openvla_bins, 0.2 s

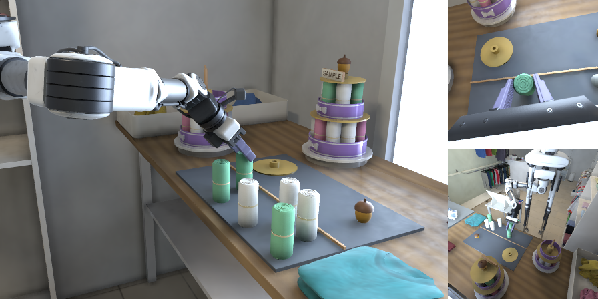R 50 9 1081, 58 61 54, 50 26 -83, 41. Base. Camera 449, 0 -95 -31

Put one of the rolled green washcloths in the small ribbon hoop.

127 107 125 128 127 128 69 128 128 128
